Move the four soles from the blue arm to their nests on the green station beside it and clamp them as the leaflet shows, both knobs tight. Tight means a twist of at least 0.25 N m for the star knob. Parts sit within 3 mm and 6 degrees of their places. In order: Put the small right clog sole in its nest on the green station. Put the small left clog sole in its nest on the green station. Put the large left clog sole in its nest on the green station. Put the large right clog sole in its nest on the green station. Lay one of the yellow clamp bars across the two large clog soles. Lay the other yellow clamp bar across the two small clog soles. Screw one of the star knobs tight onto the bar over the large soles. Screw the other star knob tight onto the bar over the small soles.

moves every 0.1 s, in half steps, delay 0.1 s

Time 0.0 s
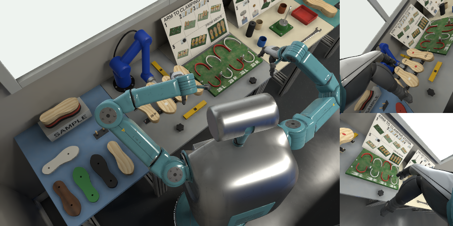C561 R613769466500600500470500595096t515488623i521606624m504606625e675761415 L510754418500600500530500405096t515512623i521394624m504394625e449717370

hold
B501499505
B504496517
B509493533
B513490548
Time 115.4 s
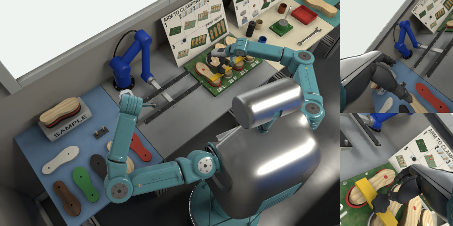C561 R564814501500600501417500556038t518530622i522582625m504582625e652762461 L461754397500600500542500409096t515512623i521394624m504394625e457745315

R504508448500486500500t498479502e521498497
R478504451498488500500t504484501
R462500469498488502500t508491501
R453500490500488502500t510498501
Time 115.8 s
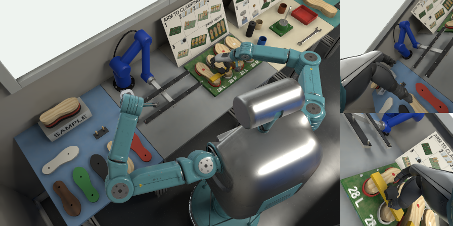C561 R567816493501600501413500549061t505506623i522582625m504582625e656762460 L461754397500600500542500409096t515512623i521394624m504394625e457746315

R454498510500488502500t509503501
R460500527500488502500t505509501
R483500540502488502500t498512501
R506500545502488502500t494514501
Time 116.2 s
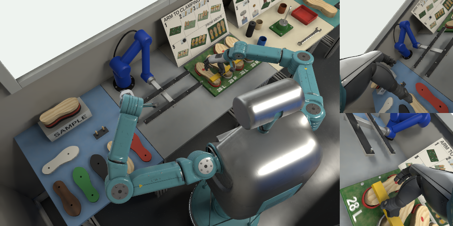C561 R558816493501600499409501541069t524498624i522582625m504582625e648763461 L461754396500600500542500409096t515512623i521394624m504394625e457746315

R532502538502488500500t490511500
R548504522502486500500t486502500
R553506499500486500500t486492500
R549508480500486500500t485482501
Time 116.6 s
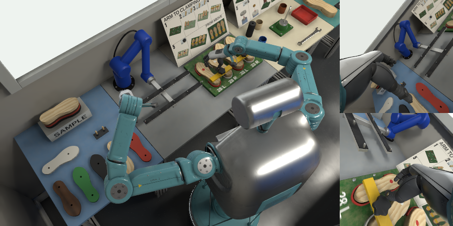C561 R561815499500600501406500534039t523529623i522582625m504582625e649763461 L460754397500600500542500409096t515512623i521394624m504394625e457746315

R541508479t492476502
R532502486t500477501
R519494480t504489500e527490495
R510498467t506500501e525488495
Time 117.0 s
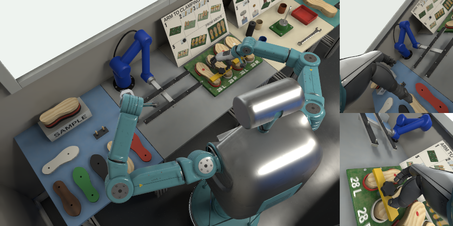C561 R570816496500600501404500529058t508509624i522582625m504582625e657764460 L461754397500600500541500409096t515512623i521394624m504394625e457746315

R505498474t506505501
hold
R500500498
hold
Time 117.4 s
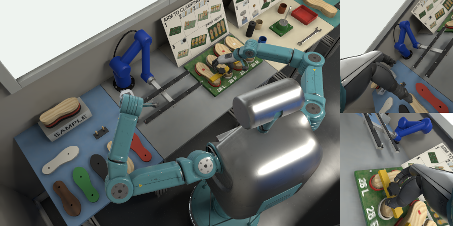C561 R571815491500600501404500529058t514510624i522582625m504582625e661762459 L461754396500600500542500409096t515512623i521394624m504394625e457746315

Rt501501500
R500500500500514500500t501505500i500495500m500495500
R500500502500538500500
R500500502498556500500t500505500i500495500m500495500
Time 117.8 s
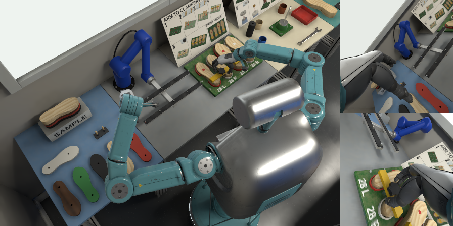C561 R571815491500600501405500532054t515512624i522581625m504581625e661762459 L461754397500600500542500409096t515512623i521394624m504394625e457746315

R498500500498562500500t500504500i500495500m500495500
R496500500500548502500t500504500i500495500m500495500
R498500500500524502500t500504500i500495500m500495500
Rt500504500i500495500m500495500
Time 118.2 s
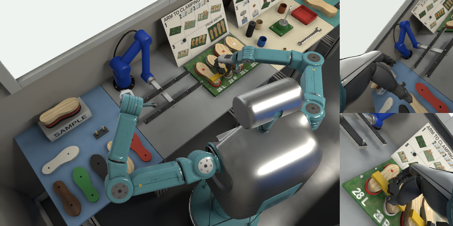C561 R570815491500600500425500566042t515518624i522574625m504574625e660762459 L461754397500600500542500409096t515512623i521394624m504394625e457746315

Rt500504500i499500500m500495500
R500500500t500504500m501500500
Rt500506499i499495499m500498499
Rt501518496i500486497m500494498
Rt502529491i500479494m500489496
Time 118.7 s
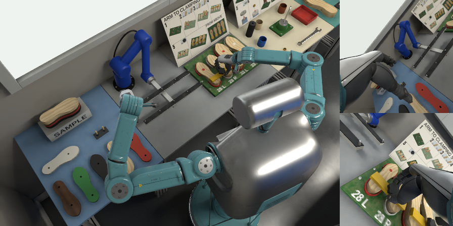C561 R570815491499600500427500568036t515521624i521572625m504572625e660762459 L461754397500600500542500409096t515512623i521394624m504394625e457746315

hold
Rt501522494i499484496m500492498
R500500500500510500500t501525492i499482495m501491497
R500500500500530500500t501524493i499483495
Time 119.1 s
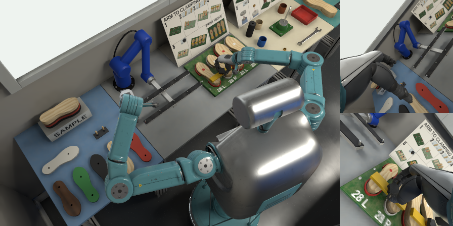C561 R570815491499600500427500569033t516523624i522570625m504570625e660762459 L461754397500600500542500409096t515512623i521394624m504394625e457746315

R502500500500542500500t502520494i499486496m500492497
R502500500500548500500
R502500500500548498500
R502500500500548498500e469500506
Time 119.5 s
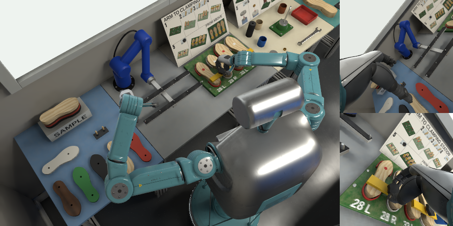C561 R570815491499600500451500587033t515523624i522570625m504571625e657763460 L461754397500600500542500409096t515512623i521394624m504394625e457746315

R502500500500548500500t502524493i499483495
R502500500500548500500t502527492i499481495m501490497
R502500500498546498500t503530491i498479494m501489497
R502498498498546498500
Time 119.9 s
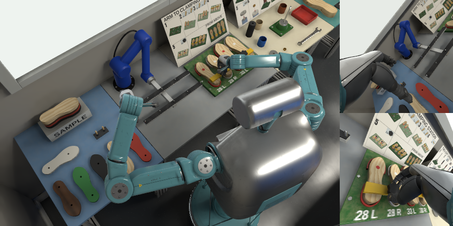C561 R570815492499600500484500599033t515523624i522570625m504570625e649764461 L461754397500600500542500409096t515512623i521394624m504394625e457745315

R502500498500548500500t503530490e457500503
R502500498500548500500
R502500498500548498500
R502500498498548498500
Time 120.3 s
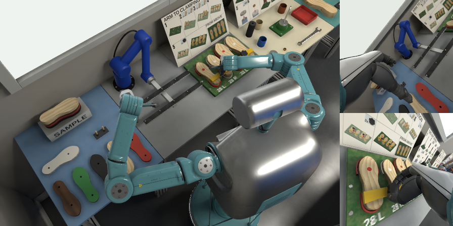C561 R570815492499600500519500598033t516523624i521571625m504570625e641765462 L461754397500600500542500409096t515512623i521394624m504394625e457746315

R502500498498546500500
R502500498498546500500e460492497
R502500498498548498500e456474499
R502500498500548498500e456468499
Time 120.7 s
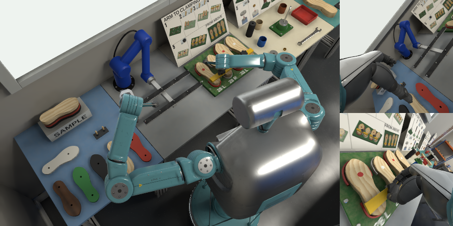C561 R570815492499600500551501586033t517523624i521570625m504570625e632766461 L461754397500600500542500409096t515512623i521394624m504394625e457745315

R502500498500546500500e458470497
R502500498498546500500e460472495
R502500498498548500500t500530490e459472493
R500500498498548500500e459474491
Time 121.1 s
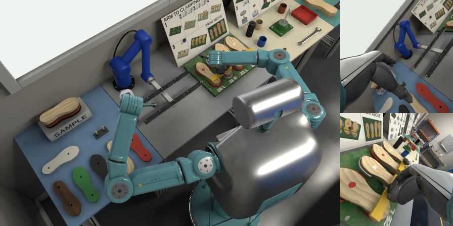C561 R570815492500600500577500563033t517523624i521570625m504570625e622760461 L461754397500600500542500409096t515512623i521394624m504394625e457745315

R500500496498548500500e459476489
R502500496498546500500e461478487
R502500496498546500500e464480485
R500500496498548500500e460488483
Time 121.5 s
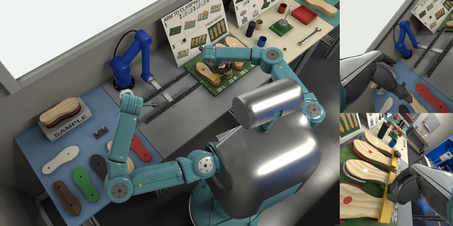C561 R570815492500600500594500533033t516523624i521570625m504570625e614755459 L461754397500600500542500409096t515512623i521394624m504394625e457746315

R500500496498548500500
R500500496500548500500
R500500496500548502500
R500500496498546502500
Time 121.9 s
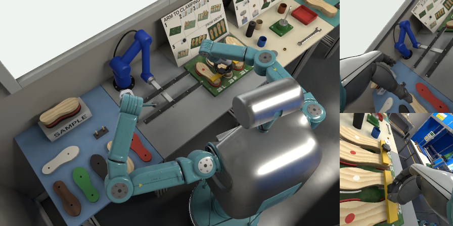C561 R571815492500600500600500498033t516522624i521570625m504570625e606755455 L461754397500600500542500409096t515512623i521394624m504394625e457745315

R500500496498536500500
R499500496500518500500
hold
hold
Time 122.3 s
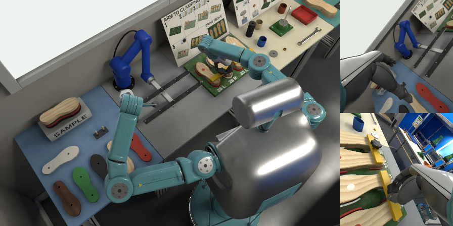C561 R571815492500600501597500477033t515522624i521570625m504570625e599757452 L461754397500600500542500409096t515512623i521394624m504394625e457745315

hold
Rt501523493i500485495m500493497
Rt500508498i500495499m500497499
Rt500499500i500501500m500501500
Rt500499500
Rt500499500i499502500m500502500
R498498500498496502500t499499500i499502500m500503500e500490500
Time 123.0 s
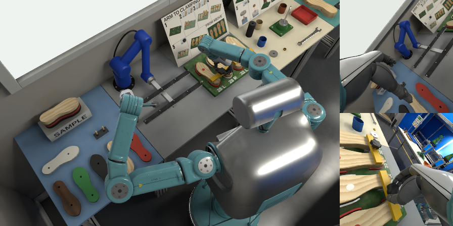C561 R571815491500600501597500477037t516519624i522571625m504571625e600757452 L461754397500600500542500409096t515512623i521394624m504394625e457745315

R500498500498484502500t499495500i499505500m500506500
R500500500500468502500t499490500i500511500m500510500
R500502500500450500500t500492500i500509500
R500500500500436500500t500496500i500505500
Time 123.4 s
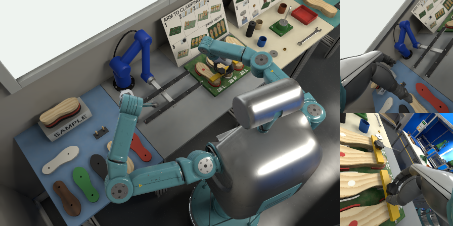C561 R571815491500600500599500489048t515515624i521577626m504577625e603755454 L461754397500600500542500409096t515512623i521394624m504394625e457745315

R500498500500426500500
R500500500500420502500t500501500e556466523
R500500500500418502500
R500500498498418500500
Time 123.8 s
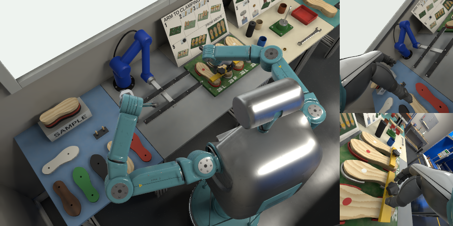C561 R570815491500600500592500540057t515511624i521582626m504582625e613749458 L461754397500600500542500409096t515512623i521394624m504394625e457746315

R498498498498418500500
R498500500500416502500e561476512
R500500500500416502500
R500500500500418502500
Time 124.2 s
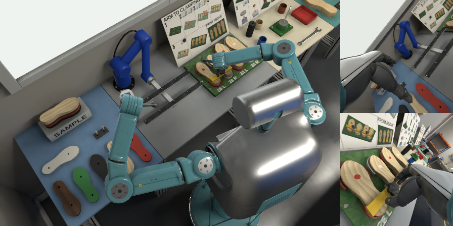C561 R570815491500600499551501586056t515511624i521582626m504582625e626744461 L461754397500600500542500409096t515512623i521394624m504394625e457746315

R500500500500420500500e572486503
R500498500500424500500
R500498498500438502500
R500502500500454502500
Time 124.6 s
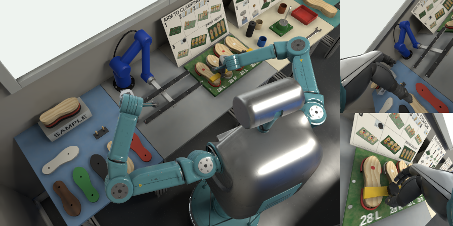C561 R570815491500600499494501600056t515511624i521582626m504582625e640741462 L461754397500600500542500409096t515512623i521394624m504394625e457745315

R500500502500472500500
R500500500498488500500
hold
R500500500500500500500
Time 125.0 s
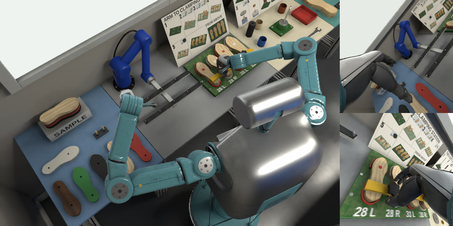C561 R570815491500600499471501596056t515511624i521582626m504582625e646741461 L461754397500600500542500409096t515512623i521394624m504394625e457745315

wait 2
R500500500500502500500t500503500i500498500m500497500
Rt500505500i500495500m500495500
R502502502502498502500t500505500m500495500
R504502502502492502500t500504500i500495500m500495500
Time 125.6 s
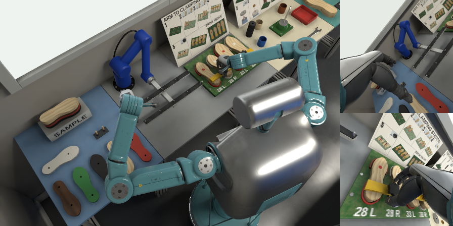C561 R570815491500600499472501596052t515514624i521580626m504580625e646741461 L461754397500600500542500409096t515512623i521394624m504394625e457745315

Rt500504500i500495500m500495500
Rt500504500i500495500m500495500
Rt500504500i500494500m500495500
Rt500504500i500497500m500495500
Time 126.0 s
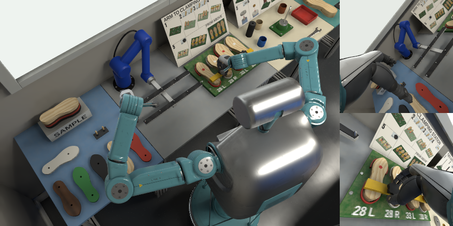C561 R571815491499600500468500595040t515519624i521574626m504573625e648742461 L461754397500600500542500409096t515512623i521394624m504394625e457745315

Rt500504500i500500499m500500499
Rt500505499i500495499m500498499
Rt501517496i500486497m500494498
Rt502528492i499479495m500489497
Rt503530490i499477494m500488497
R500500500500504500500t502523493i499483495m500491497
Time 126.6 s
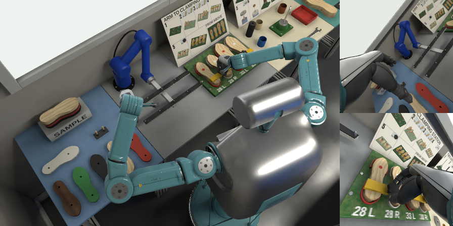C561 R570815491499600500468500595033t516523624i521571625m504571625e648742461 L461754397500600500542500409096t515512623i521394624m504394625e457745315

R500500500500520500500t501524493e480496501
R500500500500536500500t501520495i500485496m501493498
R502500498500544500500t502524493i499483495m501492497
R502500498500548500500t503521494i499485496m501493498
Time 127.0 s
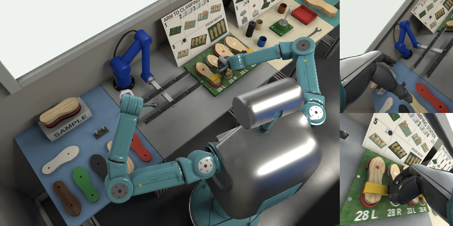C561 R570815492499600500485500599033t514523624i522570625m504571625e644741462 L461754397500600500542500409096t515512623i521394624m504394625e457746315

R502500498500548500500t503522494i499484496m500492498e454502500
R502500498500548498500t504525492i499482495m500490497
R502500500500548498500t504528491i499480494m500489496
R502500500500548500500t505530490i498479493
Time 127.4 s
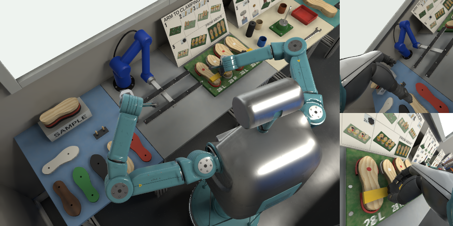C561 R570815492499600500520500598033t514523624i522571625m504571625e636742462 L461754397500600500542500409096t515512623i521394624m504394625e457746315

R502500498500548500500
R502500498498548500500e458506495
R502500498498548500500
R502500498500550500500
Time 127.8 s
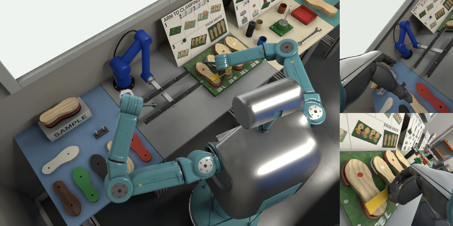C561 R570815492499600500552500585033t513523624i522570625m504571625e628744462 L461754397500600500542500409096t515512623i521394624m504394625e457746315

R502500498500550500500
R502500496498546500500t509530490i498480494
R502500496498536500500
R502500496498526498500
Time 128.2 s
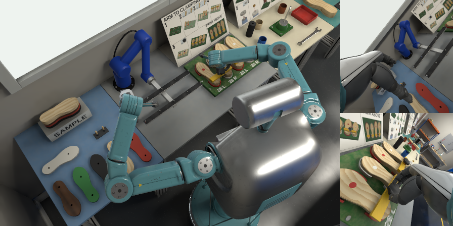C561 R570815492499600500577501564032t511523624i522570625m504571625e620747460 L461754397500600500542500409096t515512623i521394624m504394625e457746315

R500498498500498500500t511530490
hold
Rt512530490
hold
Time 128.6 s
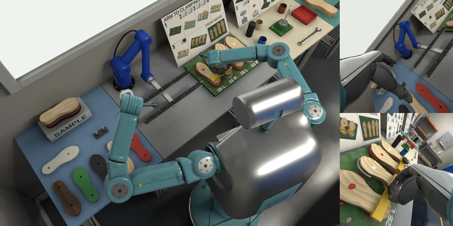C561 R570815492499600501577501563032t512523624i522570625m504571625e619748460 L461754397500600500542500409096t515512623i521394624m504394625e457746315

hold
R500500500t510526492i498482495m501491497
Rt504511498i499492498m500496499
R500502498t499500500i500501500m500501500
Rt500499500i500501500m500501500
R500500500t500498500i500502500m500502500
R500494500t501498500i500502500m500502500
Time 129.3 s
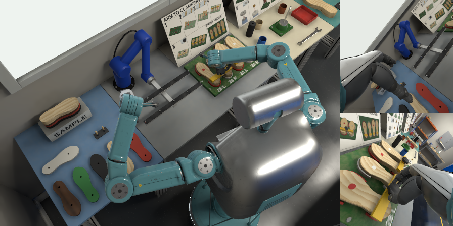C561 R570815492499600501577501563036t512522624i523572625m504572625e619748460 L461754397500600500542500409096t515512623i521394624m504394625e457746315

R500480500t501495500i499504500m500504500
R500462500t502490500i499510500m500509500
R502442498t502487500i499514500m500514500
R507426493t502485500i499515500m500516500e511446495
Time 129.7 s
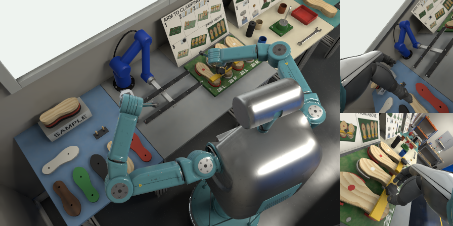C561 R570811492499600500578501563046t513516624i522578625m504577625e620746460 L461754397500600500542500409096t515512623i521394624m504394625e457746315

R519422476i499509500m500510500e523422491
R533428460e534416488 Le500500502
R537444458t500498500e534428486
R533458466e528448487
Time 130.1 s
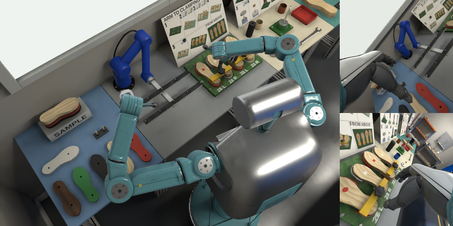C561 R574796487498600501578501563075t515502624i521592626m504592625e624732458 L461754397500600500542500409096t515512623i521394624m504394625e457746315

R523470475e523466491
R514480482e517480494
R509486489
R505494495
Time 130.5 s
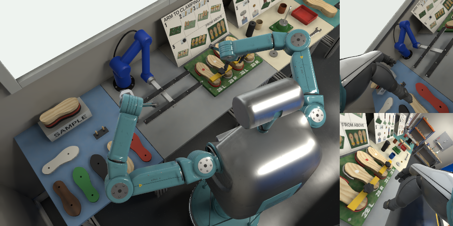C561 R579789481498600501578501563076t515501624i521592626m504592625e630723456 L461754397500600500542500409096t515512623i521394624m504394625e457746315

R500496498
hold
hold
hold
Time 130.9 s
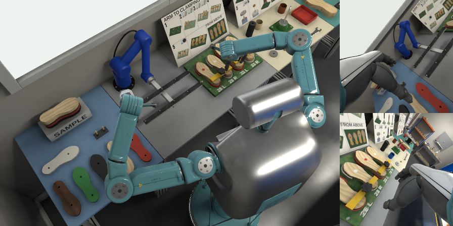C561 R580788480499600500578501563076t515501624i521592626m504592625e630723456 L461754397500600500542500409096t515512623i521394624m504394625e457746315

hold
hold
hold
hold
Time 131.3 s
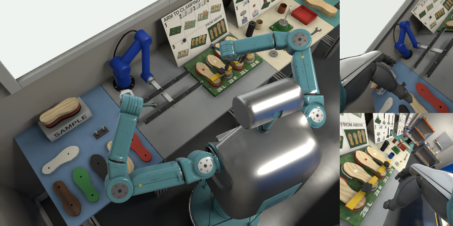C561 R580788480499600500578501563076t515501624i521592626m504592625e630723456 L461754397500600500542500409096t515512623i521394624m504394625e457746315

hold
hold
